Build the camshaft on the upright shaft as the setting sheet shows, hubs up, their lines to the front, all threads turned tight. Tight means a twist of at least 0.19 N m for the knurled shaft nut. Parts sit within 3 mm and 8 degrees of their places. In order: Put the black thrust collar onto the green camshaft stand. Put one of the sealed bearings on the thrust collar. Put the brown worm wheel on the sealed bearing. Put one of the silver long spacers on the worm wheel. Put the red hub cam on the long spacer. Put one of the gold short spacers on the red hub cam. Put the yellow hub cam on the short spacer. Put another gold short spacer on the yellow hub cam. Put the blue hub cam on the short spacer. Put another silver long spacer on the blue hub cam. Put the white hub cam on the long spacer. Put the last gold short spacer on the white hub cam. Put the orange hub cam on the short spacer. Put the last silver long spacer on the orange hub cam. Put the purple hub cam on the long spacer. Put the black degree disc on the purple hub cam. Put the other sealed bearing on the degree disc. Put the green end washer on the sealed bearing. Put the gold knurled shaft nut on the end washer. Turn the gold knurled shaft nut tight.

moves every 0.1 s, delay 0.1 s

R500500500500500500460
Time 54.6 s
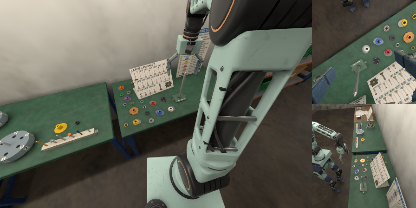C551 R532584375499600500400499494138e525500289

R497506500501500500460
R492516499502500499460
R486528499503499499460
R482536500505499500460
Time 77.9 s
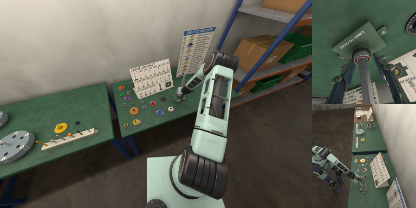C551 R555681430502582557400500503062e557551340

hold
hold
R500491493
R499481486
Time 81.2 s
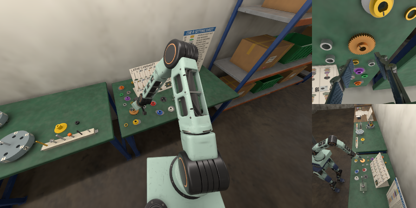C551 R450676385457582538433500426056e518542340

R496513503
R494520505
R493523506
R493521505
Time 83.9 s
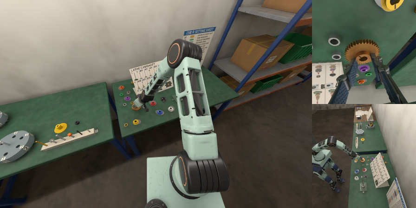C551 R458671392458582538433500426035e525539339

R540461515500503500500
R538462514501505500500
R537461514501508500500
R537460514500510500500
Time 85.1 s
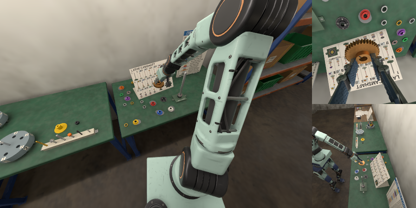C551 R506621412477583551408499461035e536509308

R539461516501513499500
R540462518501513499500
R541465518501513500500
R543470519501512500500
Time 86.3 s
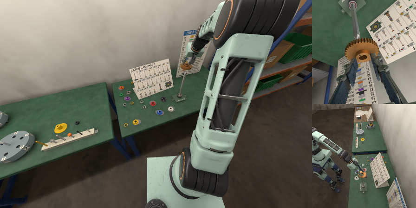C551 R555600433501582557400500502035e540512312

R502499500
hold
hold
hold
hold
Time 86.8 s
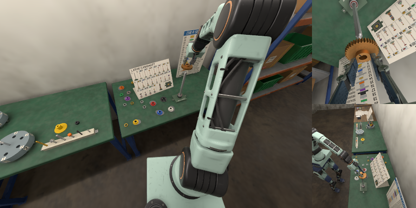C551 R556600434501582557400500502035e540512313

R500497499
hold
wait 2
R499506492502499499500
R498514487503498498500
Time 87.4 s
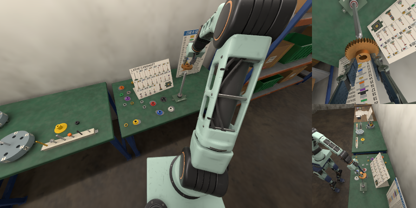C551 R555601433501582558400500502035e540512311

R498518490
R499516496
R500515499
R500511499
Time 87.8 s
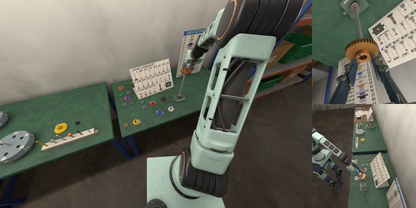C551 R555610430502581559400501501035e541512312

R500507499
R500506499
R500505499
R499505499
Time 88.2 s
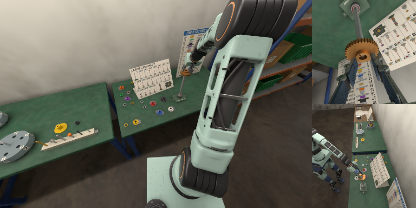C551 R555613430502581559400502501035e542513313

R499502499
hold
hold
R500507499
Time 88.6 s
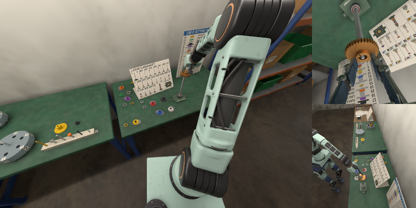C551 R555614430502581559400502501035e542514314

R500518499
R500529499
R499533499
R499535499
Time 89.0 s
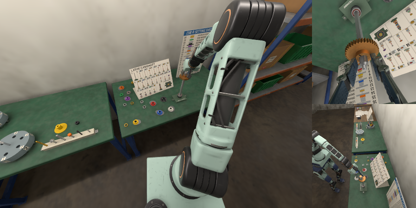C551 R555625431502581559400502501035e544518319

R500537499
R499536499
R499535499
R499536499
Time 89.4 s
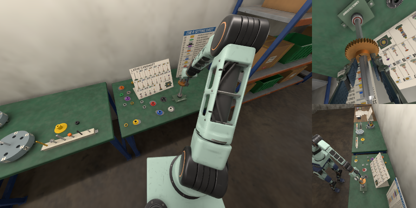C551 R555644431502581559400502501035e548525326

R499536499
R499537498
R499536499
R499537499
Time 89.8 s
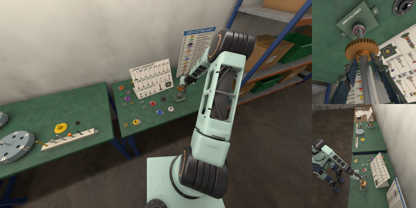C551 R556661431502581559400502501035e551535333

R499534499
R499527499
R499519498
R499510499
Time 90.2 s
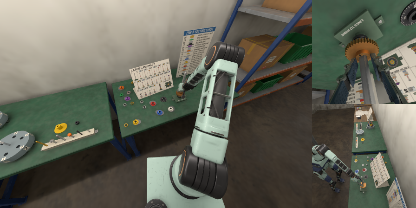C551 R556672430502581559400502501035e554544337

R499505499
R499502499
R499501499500499501520
hold
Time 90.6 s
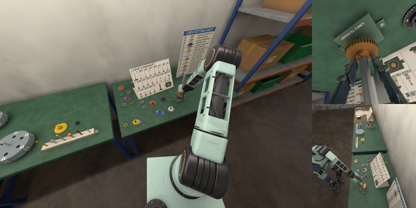C551 R555674431501581559400501500039e555546338

hold
hold
hold
hold
hold
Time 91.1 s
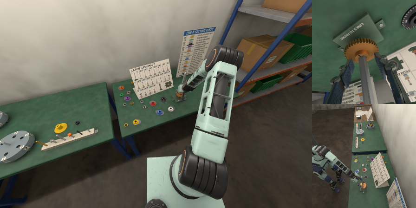C551 R555674430501581559400501500056e556546338

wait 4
R500501500
hold
hold
hold
R500490493
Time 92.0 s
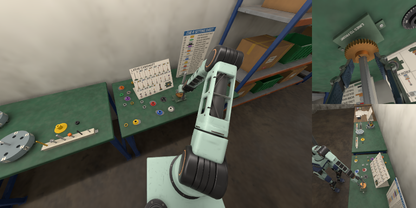C551 R555674430501581559400501500056e556546338

R499480486500500501500
R496473478
R491473472500500501494
R477482468
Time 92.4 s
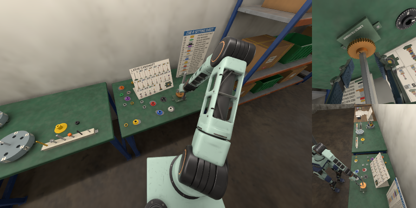C551 R552663420500580560400500501050e556535331

R465492466500500500500
R456498469501500500500
R453499472501499500500e475489497
R451499475501498500500
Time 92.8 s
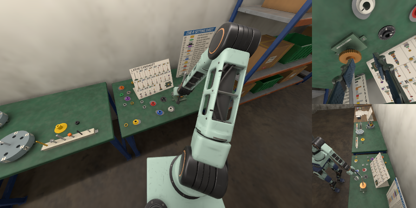C551 R536661408500579561400500500050e547527328

R449498478501497500500
R448496483502497500500
R447496485502497500500
R447495488501497500500
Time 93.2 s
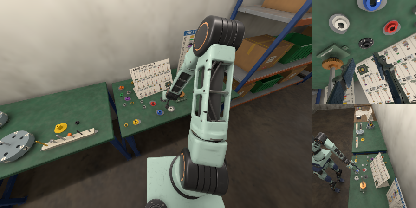C551 R514660399498578563400500496050e532524327

R447495491500497500500
R446496494500496500500
R445498496500496501500e469502498
R445500498500496501500e468504498
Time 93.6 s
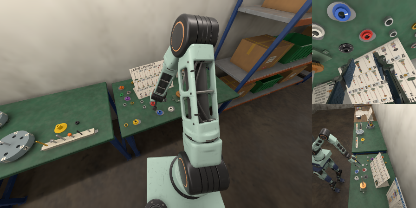C551 R487658396494578563400500490050e517524326

R446501499499496500500e465506497
R446503500498496499500e464508496
R446506501498497500500
R447510502498497500500
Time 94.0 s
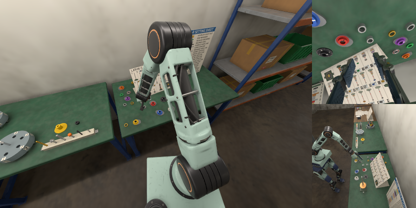C551 R464661396491579560401500485050e501527324

R447511503498497500500
R448514504498496500500
R448517504498496500500e466525498
R450520505499497499500e470529501
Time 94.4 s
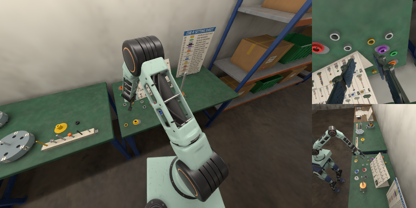C551 R441667398488581557402500480050e484536322

R452522505499498500500e474532504
R458522505499498500500
R467520506
R478516506500499501500
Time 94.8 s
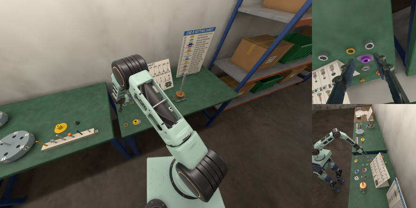C551 R424677399488582556403501478050e475550324

R487512505500499501500
R495506503
hold
hold
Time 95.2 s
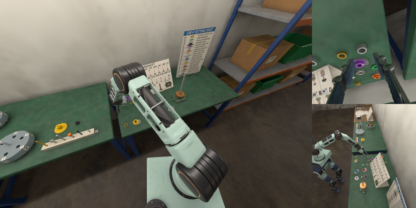C551 R422679401487582556403500477050e474554326

R500500500
R500501500
R500506502
R501512504
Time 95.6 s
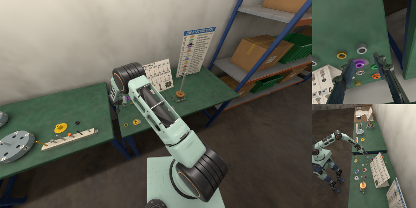C551 R422680401487582556403500477050e474555326

R500520507
R499524509
R499521508
R499514506
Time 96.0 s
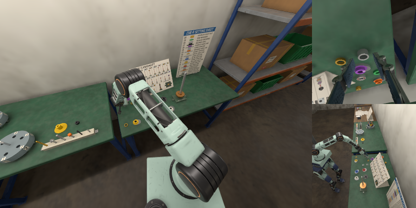C551 R422689404487582555403500477050e473564329

R499507504
R499504503
hold
hold
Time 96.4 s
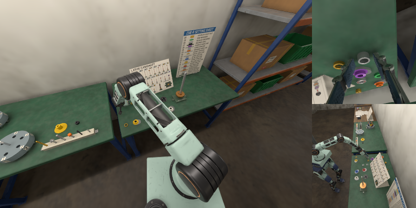C551 R421691405487582556403500477050e473567330

R500500500500500500460
R500500500500500500460
R500501500500500500460
R500501499500500500460
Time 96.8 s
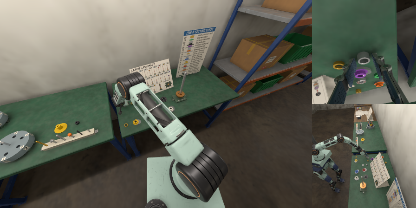C551 R421691406487582556403500477029e473567330

R500500499500500500469
hold
hold
hold
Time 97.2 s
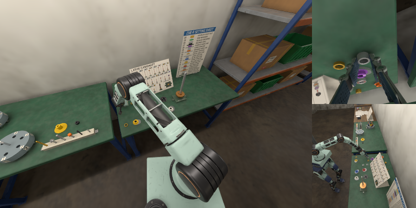C551 R421691405487582556403500477029e473567329

R500493500
R501484500
R509476501
R520473501
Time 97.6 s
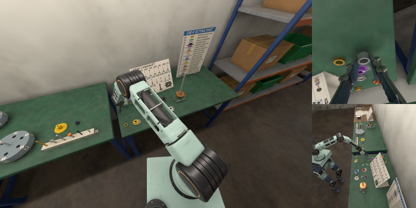C551 R423686405487582556403500477029e475561329

R533474502
R543476501500500500500
R547477501501500500500
R547477501
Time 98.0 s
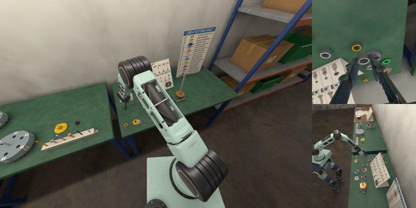C551 R442673406486581557403500477029e482546328

R547476502
R546475502501500500500
R545474502
R545472504501500500500
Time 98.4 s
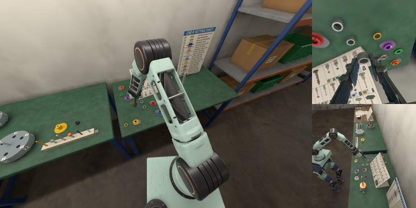C551 R459663407486580558403500477029e498534329

R543471504
R542470504
R541470504501500500500
R542468505
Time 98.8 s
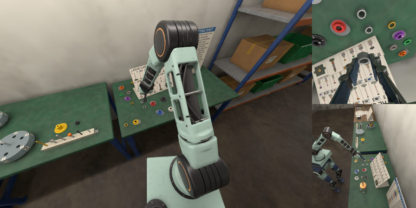C551 R478650409486580559403500477029e513523324

R540467505
R539466506
R539466507
R538466507
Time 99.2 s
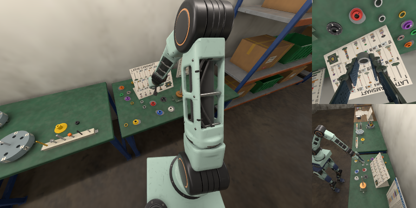C551 R497634412485579559403500476029e522514315

R538465508499501499500
R537465508499502499500
R536464510499504499500
R537465511499506499500
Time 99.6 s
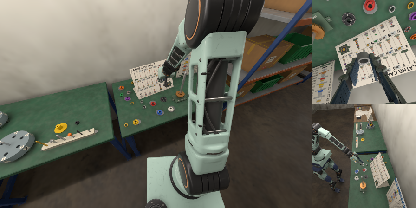C551 R511620415487580558402500479029e522508307

R537466513499507500500
R539468514499507500500e494499496
R541471516499508499500e496501501
R541476517500508499500e501503506
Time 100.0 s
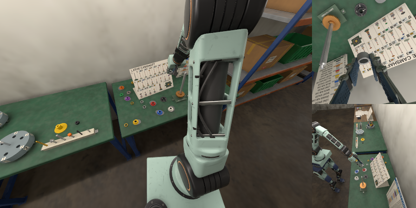C551 R530605422495582558400500491029e520507305

R546485517500508499500
R548493517500507500500
R543501514500506500500
R536507510500504500500
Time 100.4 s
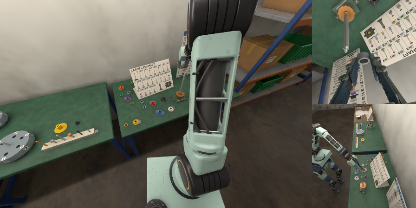C551 R547602428499582557400500500029e524511311

R525507506500503500500
R517505503
R508503501
hold
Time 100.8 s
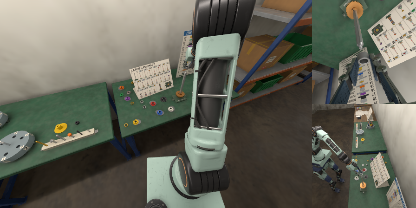C551 R555605430501582557400499502029e527513314

R500500500501501499500
hold
R500500500500500500500
hold
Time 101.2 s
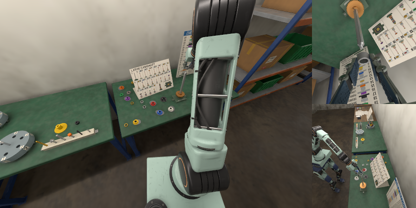C551 R555605430502582558400500503029e527513314

hold
R500506501
R500513502
R500517501
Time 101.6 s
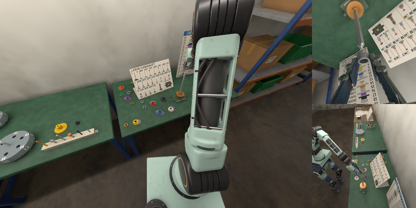C551 R555608430502582557400500503029e527514315

R500517500
R500515499
R500512500
R500510500
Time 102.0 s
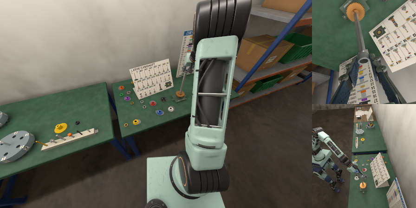C551 R555614430502582557400500503029e529515317

R500511500
R500515500
R500521500
R500530499
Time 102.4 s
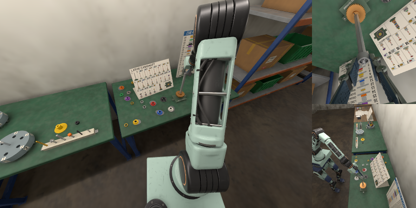C551 R556621430502582557400500503029e530517320

R499538500
R499541500
R499541499
R499541500
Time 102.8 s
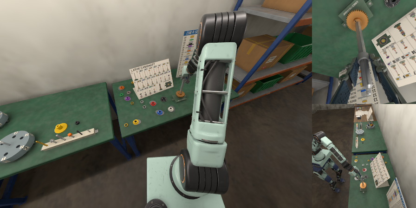C551 R555638430502582557400500503029e537523326

R499540500
R499540500
R499540500
R499541500
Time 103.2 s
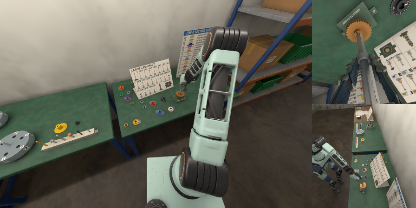C551 R556658430502582557400501503029e547533332

R499539500
R499531500
R499521500
R499512500e516512501
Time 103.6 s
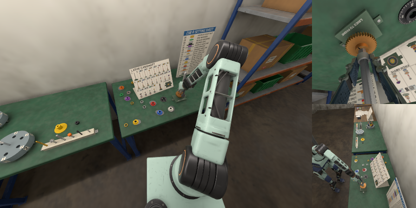C551 R556670430502582557400501503029e556543336

R499508500e513509500
R499505500e506505500
R499502500500500501521e502502500
Re500500500
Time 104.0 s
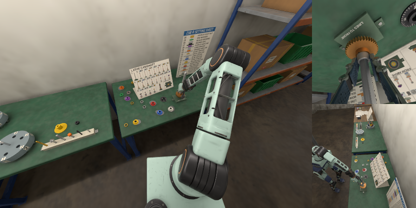C551 R555672430502582557400500503031e559545337

R500500500500500500500
hold
hold
hold
R500491494500500500506
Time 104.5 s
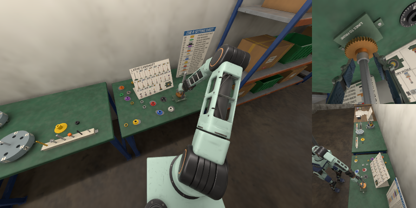C551 R555672430502582557400500503050e559545336

R499481486
R498471479
R494468474
R484469469499500500500
